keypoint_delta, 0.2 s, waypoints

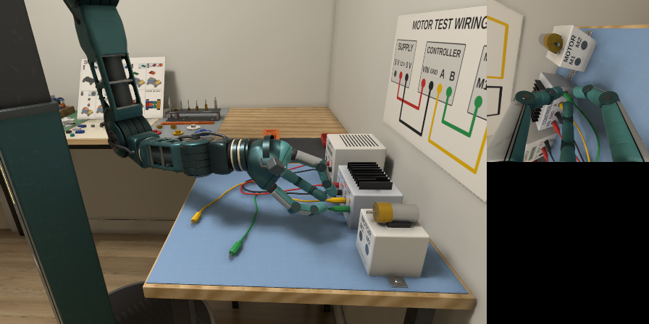R 136 283 497, 83 54 -14, -51 83 21, 20, tips 0 -18 152, 16 9 152, -16 9 152. Base. Camera 364, -1 39 92, 100 3 0

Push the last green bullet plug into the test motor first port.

R504509485487492448489500460t500499500i501501500m499500500 B500500500
